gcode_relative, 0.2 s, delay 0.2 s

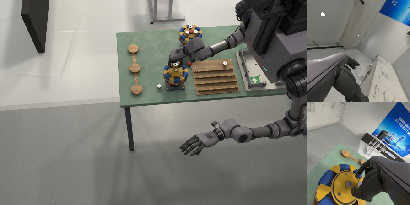R 318 -370 953, 0 0 -100, 89 -45 0, 15, tips 16 25 124, 22 68 126, 5 43 74, -11 41 66, -27 38 59. L 486 216 1096, 72 25 -65, -69 13 -71, 96, tips 15 12 123, 26 -105 124, 5 -106 125, -16 -106 122, -40 -102 103. Base. Camera 876 718 2556, -19 -48 -86, -94 35 1

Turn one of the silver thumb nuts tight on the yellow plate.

T1 G91 G1 X-3.7 Y-14.1 Z-0.4 A0.0 B0.0 C0.0 S15.5
T1 M100 (thumb) -0.3 -1.4 -0.2
